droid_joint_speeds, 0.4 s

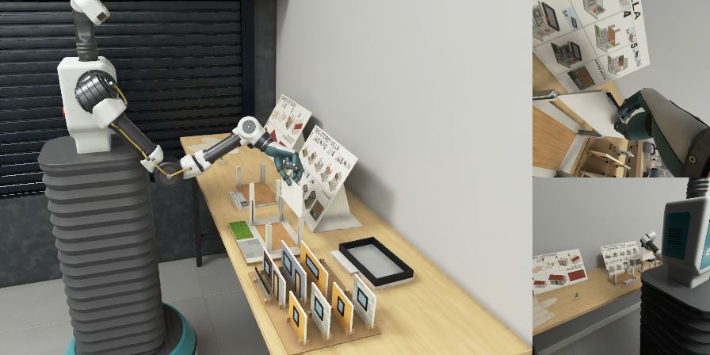R joints 31 7 88 -23 -74 -13, 587 -383 206, 5 -57 -82, 100 -3 8, 0, tips 14 40 124, 23 55 125, 6 56 125, -10 43 56, -22 42 51. Torso joints 444. Base. Camera 111 -1671 788, 27 88 -38, 96 -29 0

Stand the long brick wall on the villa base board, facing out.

[-0.02, 0.00, -0.02, -0.01, 0.04, 0.02, 1.00, 0.000, 0.000, 0.000, 0.000, 0.000, 0.000, 0.000, 0.000, 0.000, 0.000, 0.000, 0.000, 0.000, 0.000, 0.000, 0.000, 0.000, 0.000, 0.000]
